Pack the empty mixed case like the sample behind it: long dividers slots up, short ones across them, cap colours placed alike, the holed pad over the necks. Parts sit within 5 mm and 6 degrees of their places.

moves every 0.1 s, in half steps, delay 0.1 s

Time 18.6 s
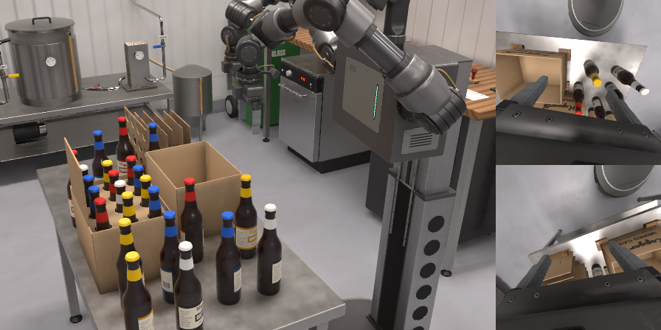C527 R489669733500600500533500406110e536576765 L502654617500600500533500406110e548560575

hold
R500496500 L500496500
R500484500e500484500 L500484500e500484500
R500468500e500468500 L501470498e500468500
R501456498e500458500 L501456498e501458498
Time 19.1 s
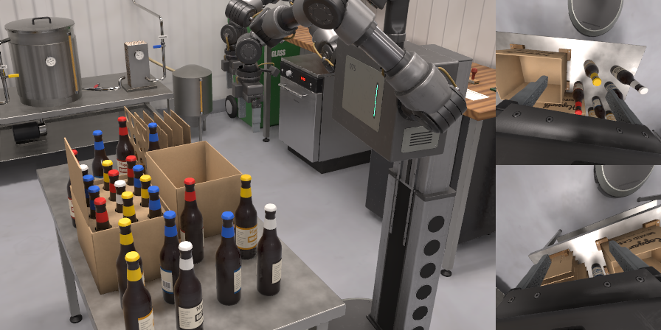C527 R488667733500600500533500406110e536575765 L502651617500600500533500406110e548559575

R501448498e504454498 L501448498e504454501
R501450498e503454500 L500450500e503456500
R501456498e500458500 L500456500e500458500
R500460500e500458500 L500460500e500458500
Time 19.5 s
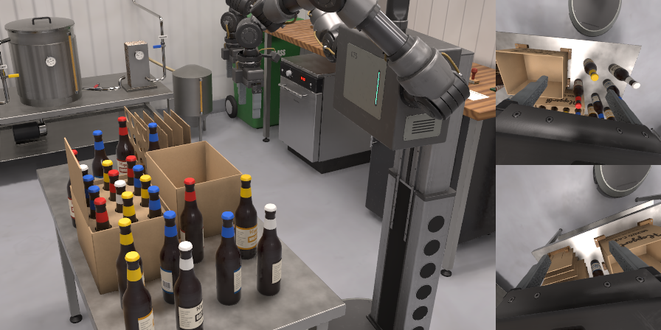C527 R489656733500600500533500406110e537565765 L502641617500600500533500406110e549549575

R500462500e500460500 L500462500e500460500
R500462500e500462500 L500464500e498462499
R500460500e500460500 L501460498e498460499
R500458500e500458500 L501456498e500458500
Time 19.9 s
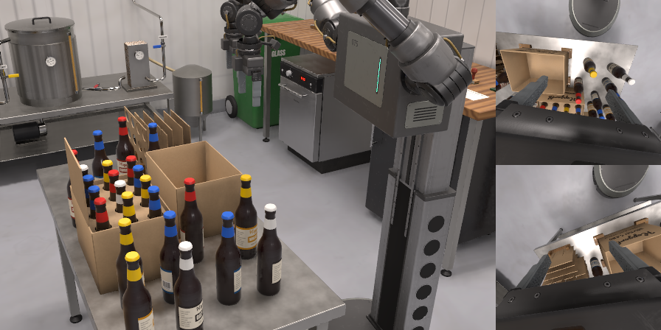C527 R488648733500600500533500406110e537556765 L502632617500600500533500406110e549540575

R503458500e500460500 L500458500e500458500
R501466498e498464503 L500468500e497462500
R500480500e496474502 L500482500e494474498
L500494500
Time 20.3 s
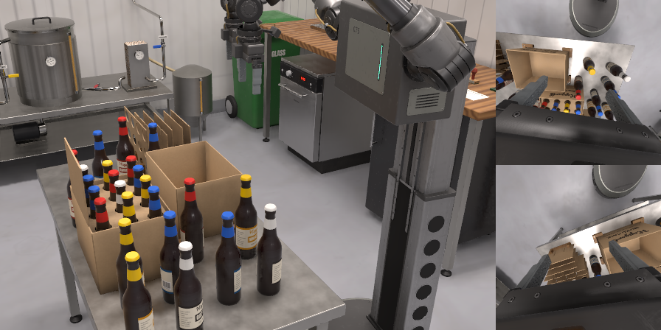C527 R489640733500600500533500406110e537547765 L502624617500600500533500406110e549531575

hold
hold
hold
hold
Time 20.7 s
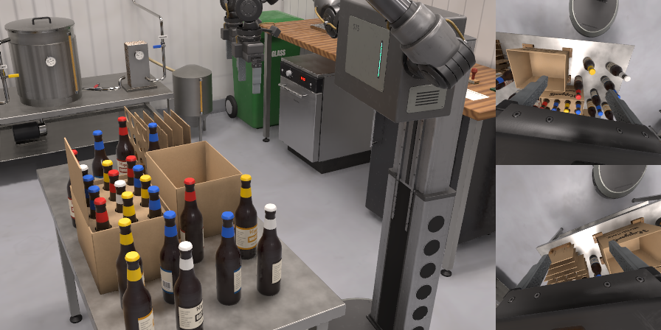C527 R488640733500600500533500406110e536546765 L502624617500600500533500406110e548530575

B498500497
B492500487
B482500471
R508498506 B473501455
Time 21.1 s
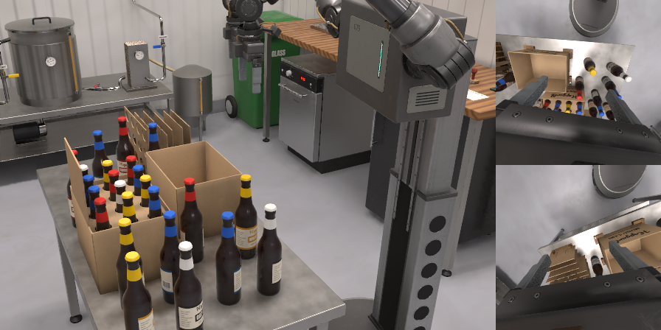C527 R492640736501600500531500405110e539546766 L502624620501600500531500405110e549530577

L513494509 B466502442
L515494511 B460502434
R509498504 B458503433
B458503432
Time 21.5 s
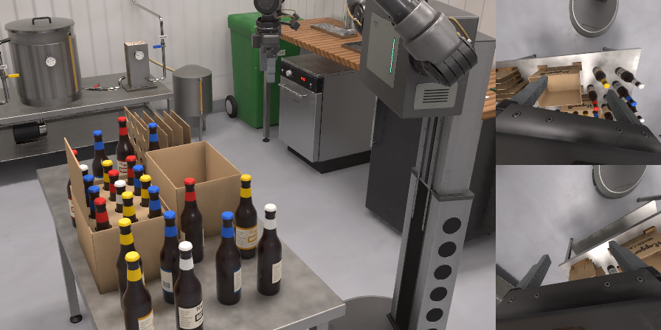C527 R528640762500600500513500401110e575546781 L518624646500600500513500401110e553530592

B461502437
B465502446
B473501457
R495500496 B481501470
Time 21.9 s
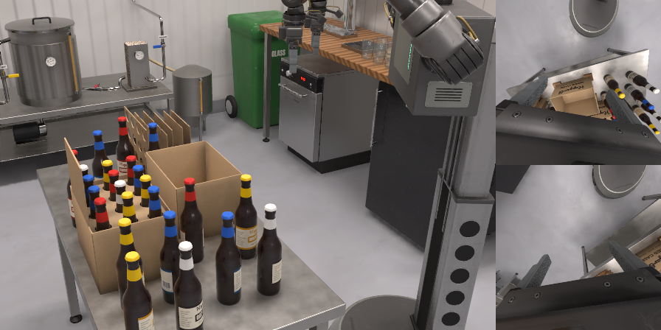C527 R569640779500600500495500400110e621546790 L537624667500600500495500400110e562530609

B492500487
R486502495 L489502495 B501500493
B510500488
R490500497 B517500477
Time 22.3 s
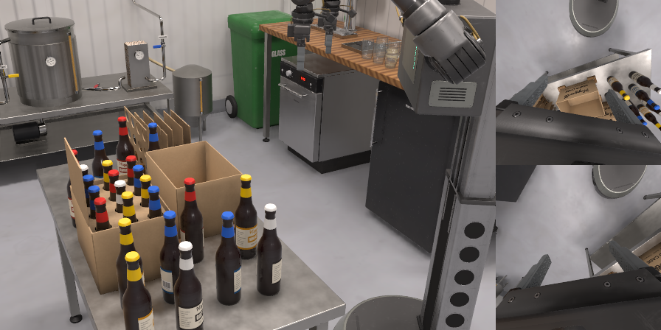C527 R578640782500600500490500400110e634546791 L541623671500600500490500400110e565530613

L498502503 B524500465
R505502506 B531499455
B537498446
R499502504 B542498440
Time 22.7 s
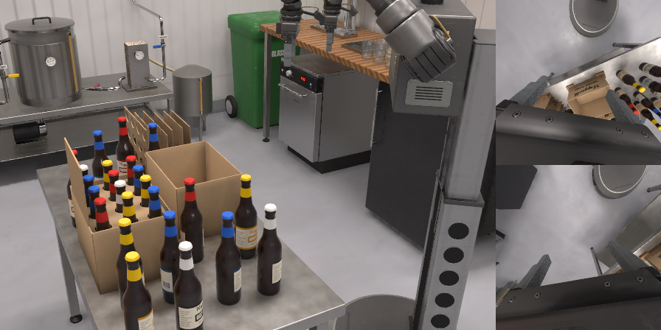C527 R583639791500600500479500402110e638546793 L533624685500600500479500402110e553530623

B547497435
R496500499 B551497430
R500500500 L499500502 B554497426
B556496423
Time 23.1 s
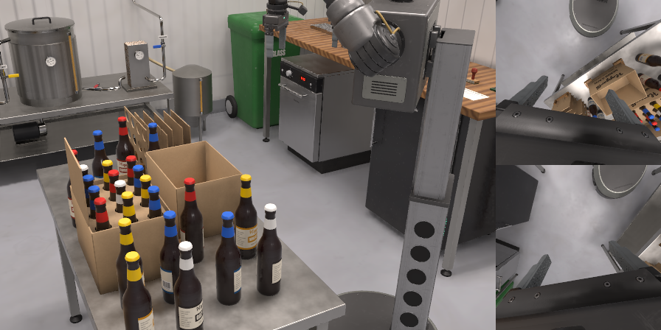C527 R593639806500600500460500408110e649546796 L523624712500600500460500408110e531530646

B557496419
B557496421
B556496422
B553496426
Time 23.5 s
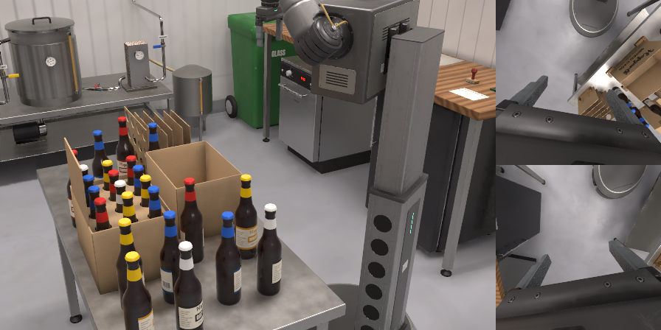C527 R610640821500600500439500421110e661546798 L520624746500600500439500421110e512530680

B549496432
B546497438
B541497445
B535498452
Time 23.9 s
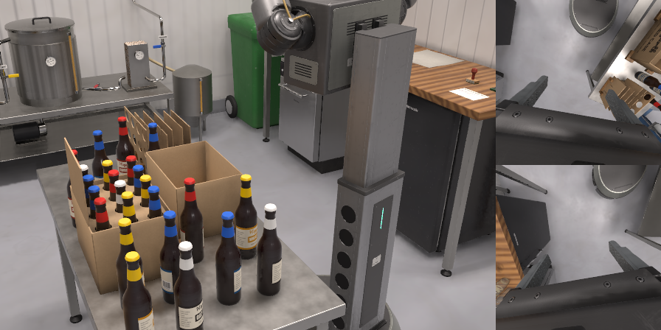C527 R627640829500600500424500435110e673546796 L523624775500600500424500435110e502530713

B528498461
R500498497 L499498494 B522499471
B515499481
R498496496 B507499491
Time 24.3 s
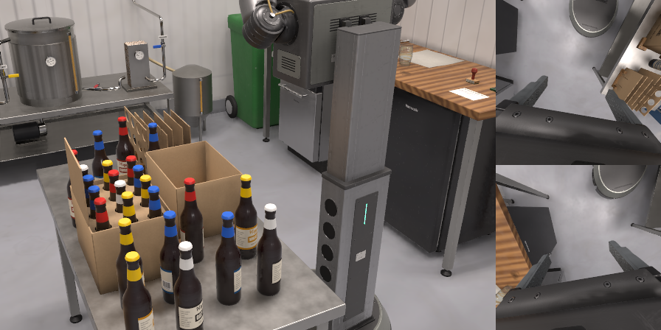C527 R637640833500600500417500444110e679546794 L527624791500600500417500444110e499530734

R496496495 L496498495 B501499500
L499498494 B500499507
B500499514
B501499523
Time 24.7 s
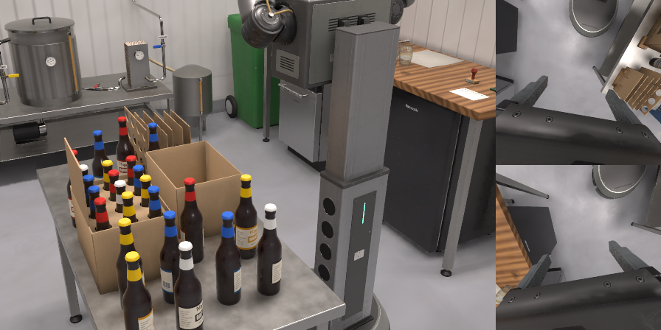C527 R635639833500600500418500443110e678546796 L526624790500600500417500444110e498530735

R496502505 L496502502 B502499531
B503499538
R494500501 B503499544
L497498498 B503499550
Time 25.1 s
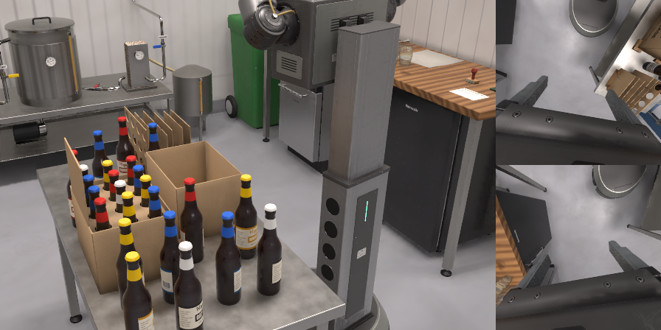C527 R619640840500600500424500436110e668546805 L515624786500600500423500436110e493530729

R498496496 L498498496 B503499556
B503499562
B503499566
R497500500 B504499571
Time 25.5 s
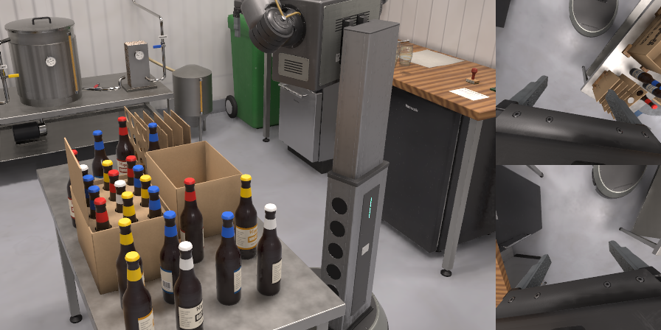C527 R591640846500600500436500423110e646546820 L498624775500600500436500423110e487530716

B505499574
B505499578
L498500496 B505499581
B505499584
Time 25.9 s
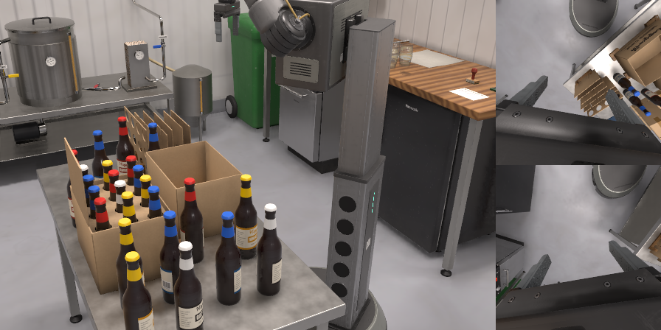C527 R554640847500600500455500411110e614546833 L479624757500600500455500411110e482530697

B506499586
B506499586
B506499587
R498500499 B505499586
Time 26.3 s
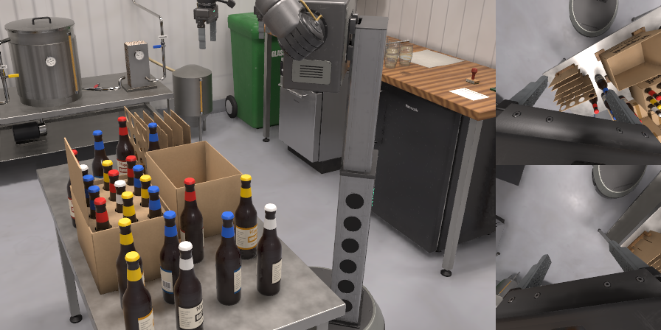C527 R513640838500600500479500402110e575546840 L464624732500600500479500402110e481530675

B505499584
B505499581
B506499578
B506499576
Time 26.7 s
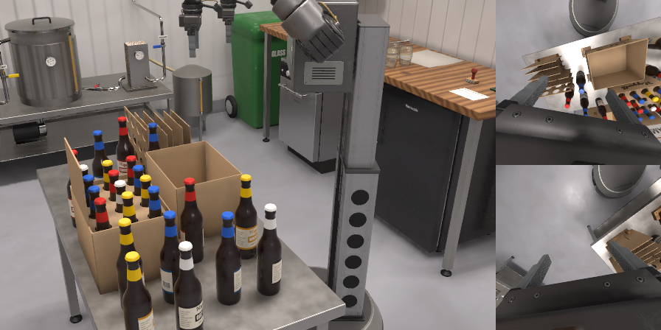C527 R477640820500600500503500400110e536546837 L455624705500600500503500400110e486530653

B505499572
B505499567
R504498501 B505499561
R504498501 B504499556
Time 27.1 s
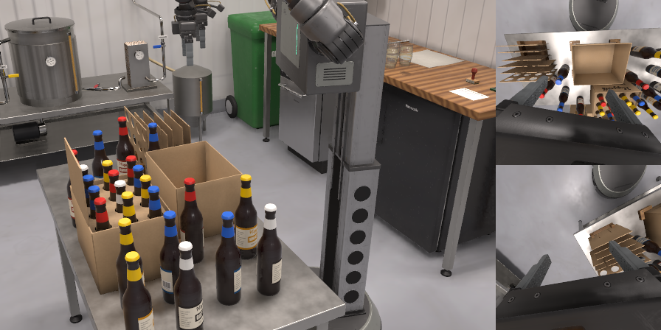C527 R450640798500600500524500403110e504546826 L453624681500600500524500403110e494530637

L502498501 B504499549
B504499543
R502500501 L500500503 B503498535
B502498529
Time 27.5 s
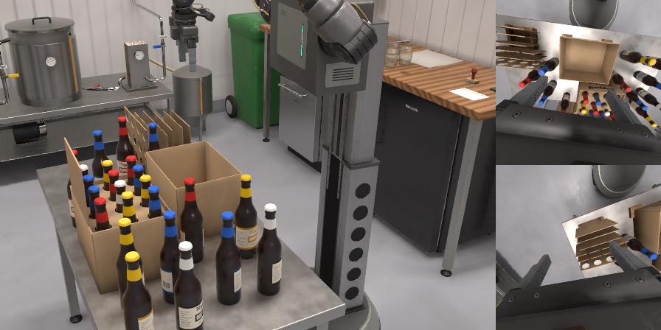C527 R435640780500600500537500407110e483546815 L454624664500600500537500407110e502530626

B502498520
R502500504 B502498513
R502500504 L500498503
hold
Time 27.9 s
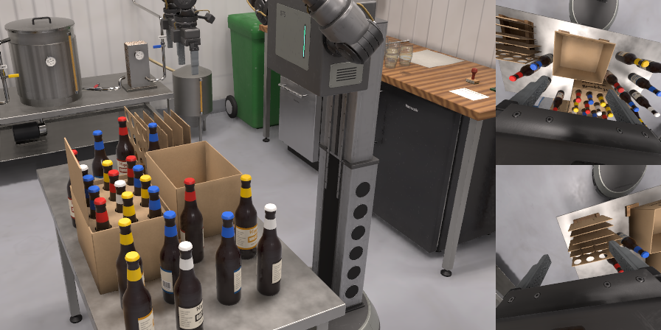C527 R430640772500600500543500410110e475546809 L455624658500600500542500409110e506530621

hold
hold
L501500498
R501498498
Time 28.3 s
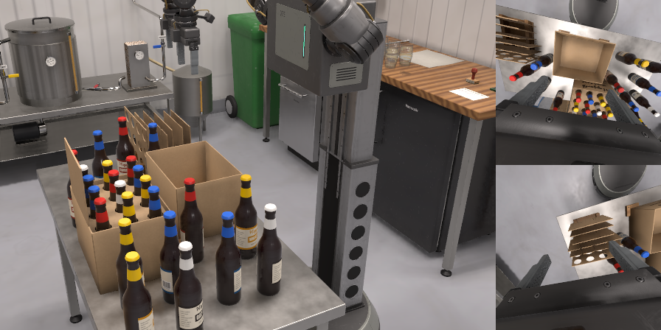C527 R430640773500600500543500409110e474546809 L455624659500600500542500409110e506530622

hold
hold
hold
L501498498500494500460 B500500500
L502496497500488500460
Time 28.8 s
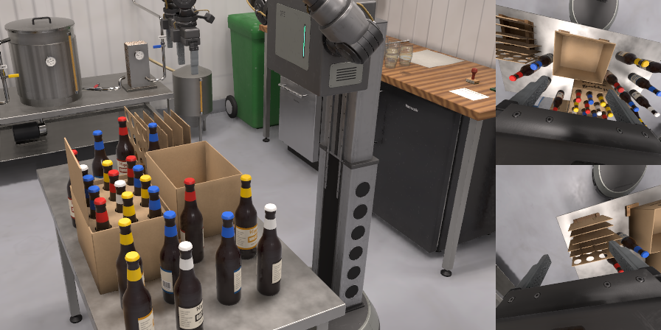C527 R430640773500600500542500409110e475546809 L455624658500600500542500409110e506530621

L502496494500476500460
L504498491499464502460
L505500489499452502460
L507502487499440502500
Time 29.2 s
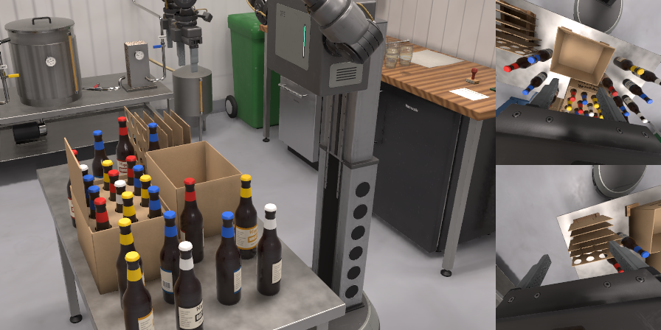C527 R430640773500600500542500409110e475546809 L456623657500600500557500418065e506530620

L507500483499430502500
L508500481499424502500
L508500481497422500500
L508500481497422500500
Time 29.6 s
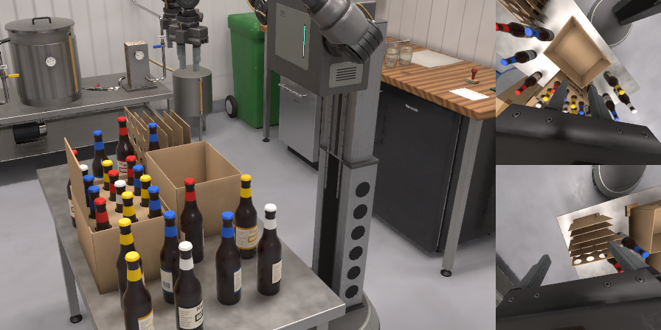C527 R430640773500600500542500409110e475546809 L457623654499600498590500456039e505532615

L507500483497422500500
L508500481498422499500
L508500481498420499500
L508500481497422500500
